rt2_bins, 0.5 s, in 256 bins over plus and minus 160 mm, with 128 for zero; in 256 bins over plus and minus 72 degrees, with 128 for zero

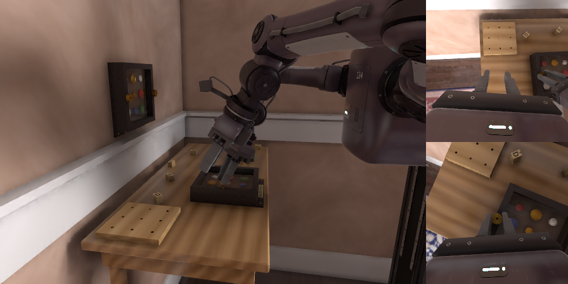R 472 15 81, 40 20 -89, 46 -89 0, 23. L 479 202 189, 49 -8 -87, -15 -99 1, 34. Base. Camera 368 771 383, 17 -95 -25, -98 -18 0

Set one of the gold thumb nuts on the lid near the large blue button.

0 128 127 123 128 128 128 255 128 128 128 128 128 128 177 128 128 128
